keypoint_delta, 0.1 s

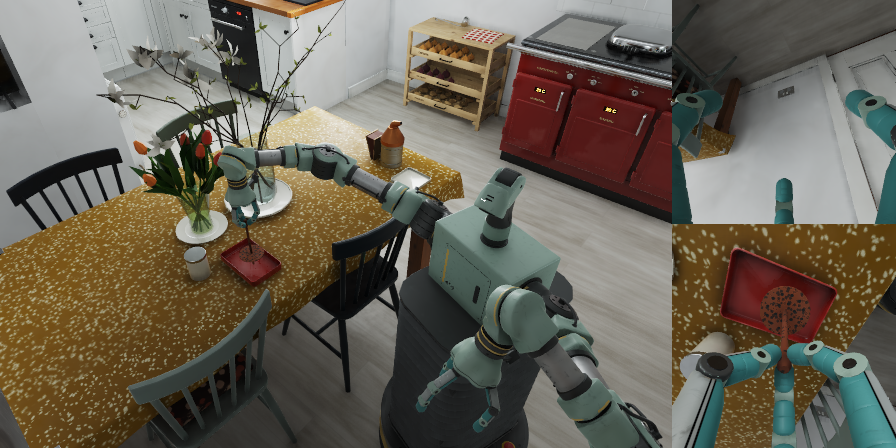R -321 995 1196, 0 100 0, 58 0 -81, 7, tips 0 -11 146, 10 6 145, -10 6 145. L 195 846 475, -38 91 -16, 75 21 -62, 115, tips 0 66 147, 57 -33 146, -57 -33 146. Base. Camera 1205, -2 65 76, 100 2 0

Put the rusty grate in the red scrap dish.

R500500500504499494496499506t499511494i488492493m512494493 L500500500503501497497499503t500500500i500500499m500500500
